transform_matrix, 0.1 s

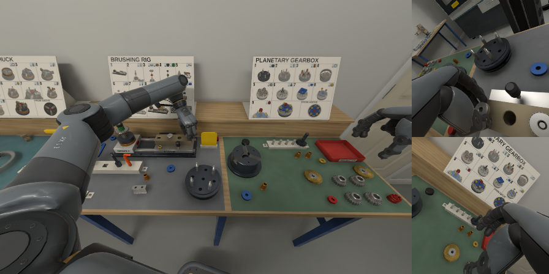R 500 -340 1144, 0 0 -100, 99 17 0, 62, tips 17 7 124, 27 86 125, 6 86 125, -13 40 67. L 600 239 955, 1 -1 -100, 55 84 -1, 21, tips 17 -27 124, 25 -64 125, 6 -65 125, -14 -43 56. Base. Head 15 42. Camera 130 22 1400, 72 19 -67, 26 -97 0
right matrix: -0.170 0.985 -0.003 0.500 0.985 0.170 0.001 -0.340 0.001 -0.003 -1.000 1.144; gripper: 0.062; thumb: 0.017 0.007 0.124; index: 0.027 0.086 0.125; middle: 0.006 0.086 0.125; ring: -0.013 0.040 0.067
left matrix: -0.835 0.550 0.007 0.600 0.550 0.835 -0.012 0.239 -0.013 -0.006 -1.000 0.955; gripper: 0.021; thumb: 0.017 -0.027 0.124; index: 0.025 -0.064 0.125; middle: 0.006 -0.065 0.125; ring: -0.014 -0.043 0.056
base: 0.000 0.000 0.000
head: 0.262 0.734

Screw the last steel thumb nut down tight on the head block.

right gripper: 0.063; index: 0.027 0.087 0.125
left matrix: -0.943 0.332 0.010 0.600 0.332 0.943 -0.010 0.238 -0.013 -0.006 -1.000 0.955; gripper: 0.023; thumb: 0.017 -0.026 0.123; index: 0.025 -0.066 0.125; middle: 0.006 -0.067 0.125; ring: -0.013 -0.043 0.056
